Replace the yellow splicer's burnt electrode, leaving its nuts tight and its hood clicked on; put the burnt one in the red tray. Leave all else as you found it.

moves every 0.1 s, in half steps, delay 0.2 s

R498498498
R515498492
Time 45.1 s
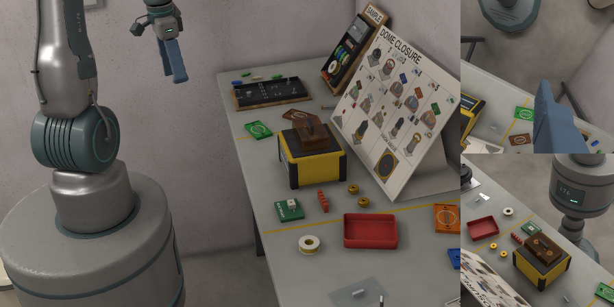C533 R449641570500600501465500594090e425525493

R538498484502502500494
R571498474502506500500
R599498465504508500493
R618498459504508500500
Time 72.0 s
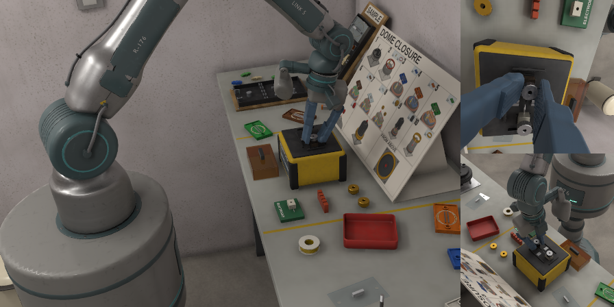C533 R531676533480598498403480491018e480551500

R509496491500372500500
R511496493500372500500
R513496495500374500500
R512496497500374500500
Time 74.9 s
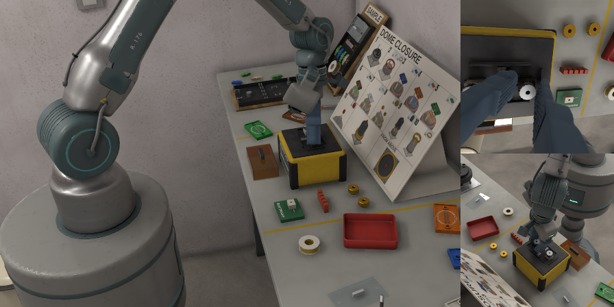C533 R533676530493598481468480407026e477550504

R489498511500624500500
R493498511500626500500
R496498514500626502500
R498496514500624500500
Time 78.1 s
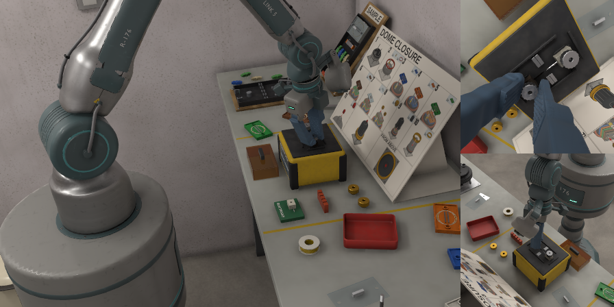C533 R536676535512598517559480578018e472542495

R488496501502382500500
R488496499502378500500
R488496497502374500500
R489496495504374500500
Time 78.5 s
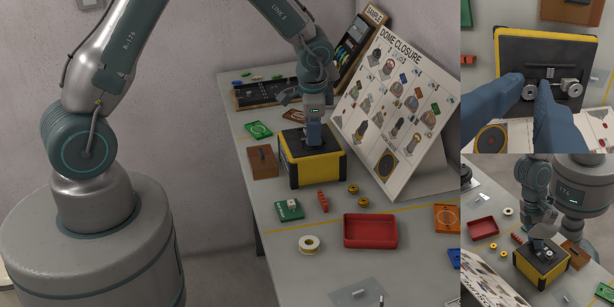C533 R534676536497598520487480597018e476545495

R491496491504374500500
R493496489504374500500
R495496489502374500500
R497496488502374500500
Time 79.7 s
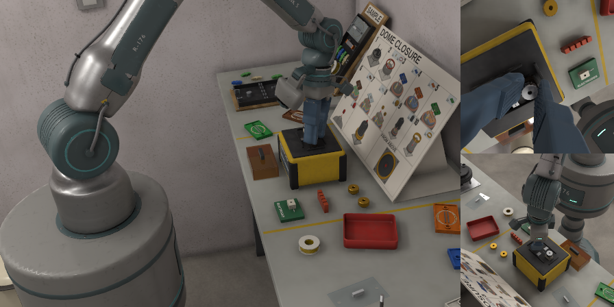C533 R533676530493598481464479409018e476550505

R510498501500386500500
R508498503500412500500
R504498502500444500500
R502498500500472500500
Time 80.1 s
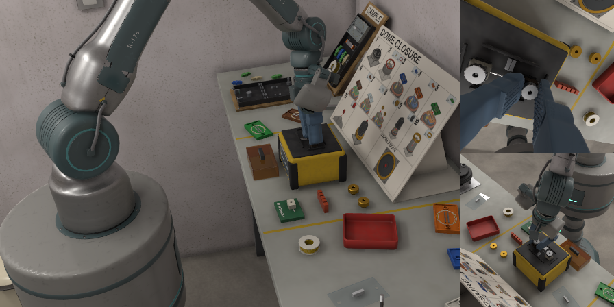C533 R535676530507598481535479409018e473547505

hold
hold
R498498500500502500510
R498498500500502500509
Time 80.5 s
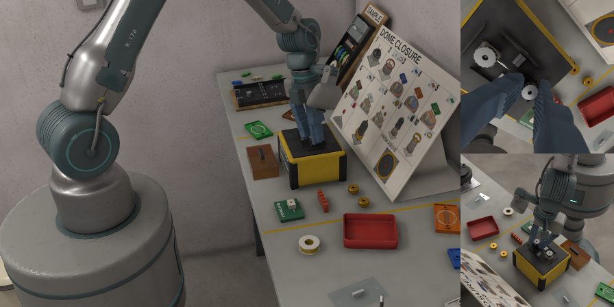C533 R536676531512598483558479421018e472546504

hold
R498498500
R498498500500504500500
R496496496500528500500
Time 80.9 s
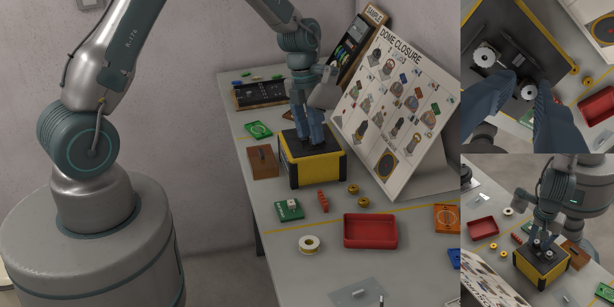C533 R536676531512598483557479421027e472546504

R495496491500558498500
R491498491500590498500
R485498492500612500500
R482498498500622500500
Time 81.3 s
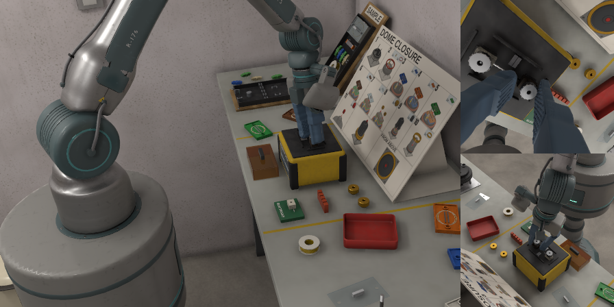C533 R535675530508598481535479409027e473547504

R482498502500624500500
R483498504500624500500
R487496507500626502500
R489498511500626502500
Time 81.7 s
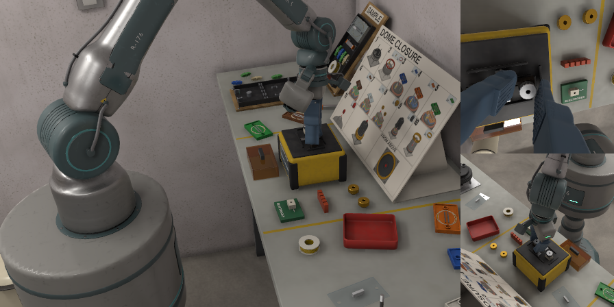C533 R533676530493598481464480409027e477549504

R490498513500624500500
R492498513500624500500
R496496514500624500500
R502498514500626500500
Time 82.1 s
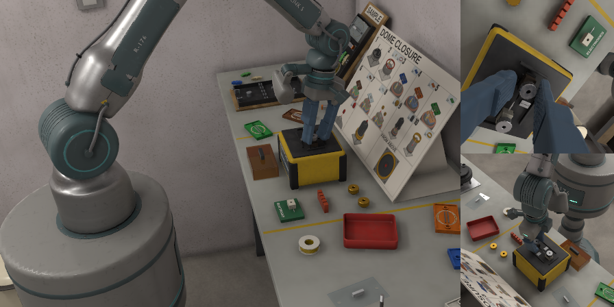C533 R531676532480598493407479469027e480551502

R504498515500624500500
R507498511500624500500
R511496509500624498500
R513496506500626498500
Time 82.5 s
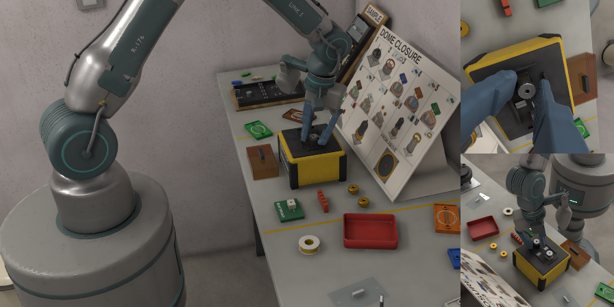C533 R531676536483598513423479560027e478548496

R514496504500626498500
R514498500500622500500
R514498498500620500500
R511498495500612500500
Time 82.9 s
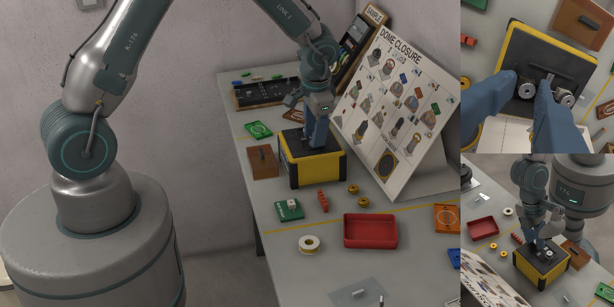C533 R534676537497598521487479597027e475544495

R509498493498604500500
R507496491498598500500
R505498489498594498500
R503498488498594498500
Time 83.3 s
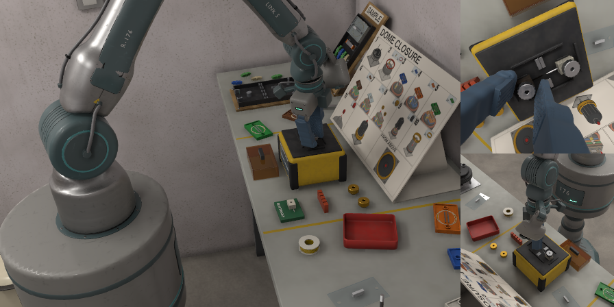C533 R537675536512598517559479578027e472542495

R501498488500586500500
R499498490500572500500
R497498492500550500473
hold
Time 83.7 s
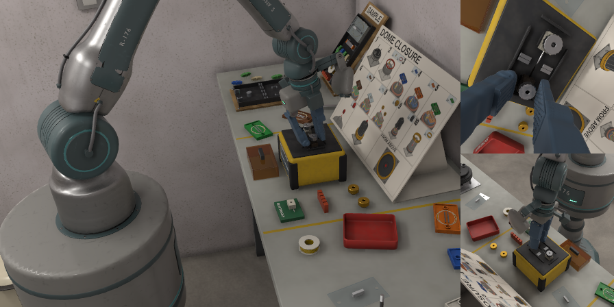C533 R538676534520598506594479527027e470542498

R496498498498508500500
R498498498
R500496498500500498500
hold
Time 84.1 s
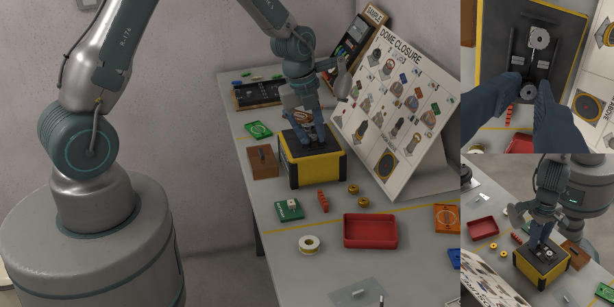C533 R537676533521598501598479505019e469542499

R500496500502484500500
R498496504500456500500
R495496505502430500500
R495496507502416500500
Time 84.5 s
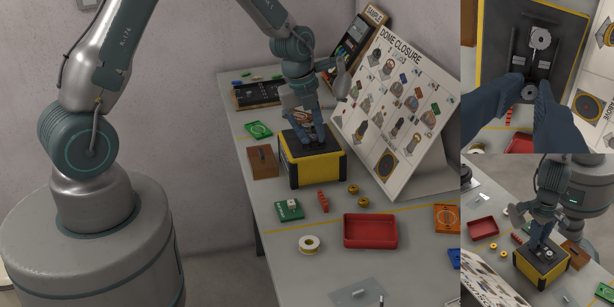C533 R537676533520598503597479512018e469542498

R493496507500410500500
R493496505500406498500
R491496505500404498500
R489496505500400500500
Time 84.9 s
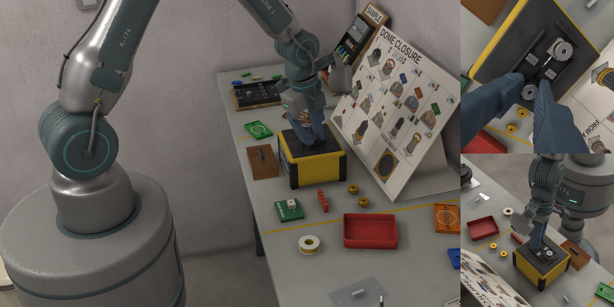C533 R537676535516598512579479558018e470541496

R490496503502392500500
R488496501502384500500
R488496499502378498500
R488496497502376498500
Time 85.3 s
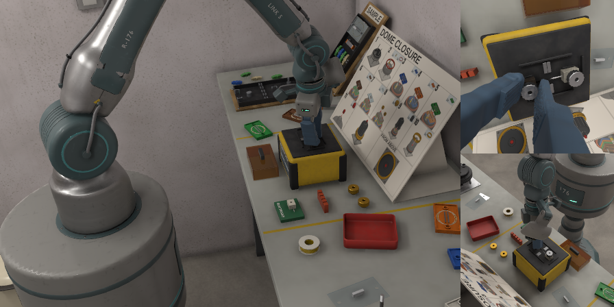C533 R535676536502598520514480597018e475544494

R489496495502374498500
R489496493502374500500
R491496491504374500500
R493496489504374500500
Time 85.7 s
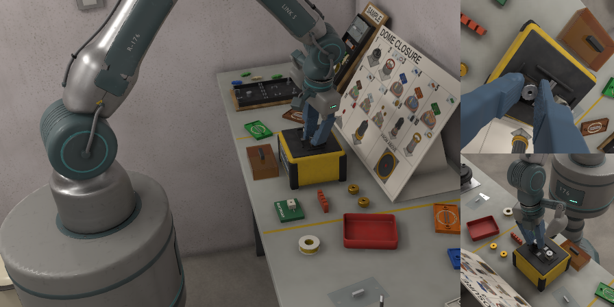C533 R533676535488598516444480580018e478547496

R497496488502374500500
R499496488500374500500
R501496488500374500500
R503496488500374500500
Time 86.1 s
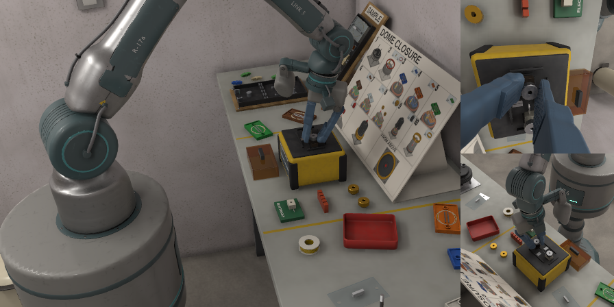C533 R531676533480598502402480508018e480550499

R507496491500374502500
R509498491500374500500
R511498493500374500500
R511498495502374498500
